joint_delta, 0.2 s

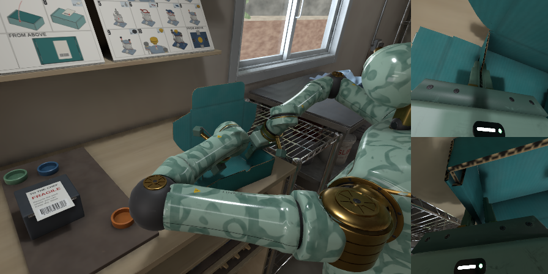R joints 118 23 -102 118 -141 99 -104, 516 -55 33, 47 -1 -88, 14 99 6, 18. L joints 104 45 -90 125 86 -100 111, 553 160 32, 56 -1 -83, -2 -100 0, 2. Torso joints 196. Base. Camera 56 618 521, 64 -61 -47, -67 -74 5

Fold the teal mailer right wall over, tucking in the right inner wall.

R505501495502505506493492 L500499499498500499502498 B500500500
